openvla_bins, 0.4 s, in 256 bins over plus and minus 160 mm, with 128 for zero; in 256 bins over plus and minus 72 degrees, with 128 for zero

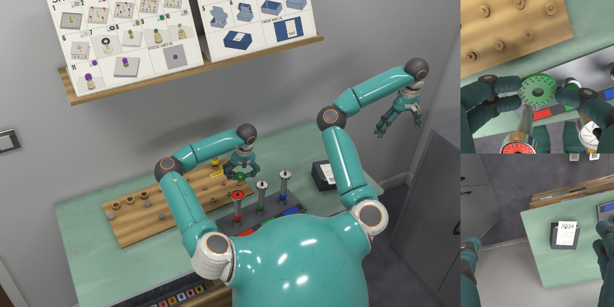R 576 -86 1540, 1 74 67, -96 18 -19, 126, tips 0 -75 146, 12 74 147, -12 74 147. L 37 89 1704, -8 67 74, 99 -2 12, 33, tips 0 27 130, 12 -23 130, -12 -24 131. Base. Camera 1376, -1 -74 -67

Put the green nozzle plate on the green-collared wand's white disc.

128 128 128 128 128 128 255 128 128 128 128 128 128 128 128 128 177 130 96 115 134 122 38 128 128 128 128 128 128 128 128 128 128 128 128
